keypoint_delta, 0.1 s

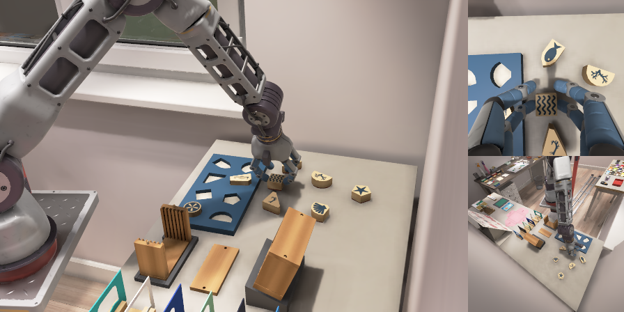R 63 744 1102, 13 93 35, 94 0 -34, 27, tips 18 -23 146, 18 20 145, -18 24 146, -18 -24 146. Base. Camera 785, -3 53 85, 100 6 0

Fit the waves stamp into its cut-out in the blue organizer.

R482476497495500501504498502t500500501i500500500m500495499r500505499 B500500500
